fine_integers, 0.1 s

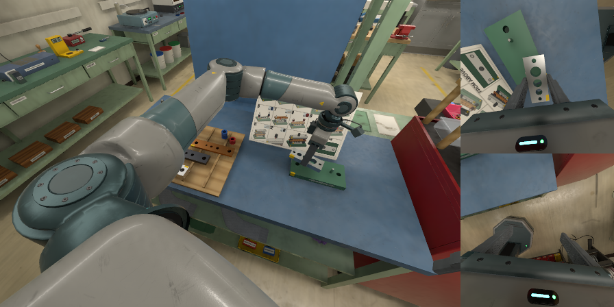R 439 -283 233, 0 0 -100, 0 -100 0, 128. L 651 129 105, -3 5 -100, -99 -13 2, 50. Base. Head 42 48. Camera 115 52 643, 49 45 -75, 67 -74 0
43942,-28321,23261,31410,-1,-30,12800,65098,12897,10503,-23509,20584,820,4988,0,0,0,7344,8444

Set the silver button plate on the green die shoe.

43910,-28342,23259,31417,-1,-35,12800,68991,9084,10434,-25427,18358,184,3980,-1,3,0,7339,8444
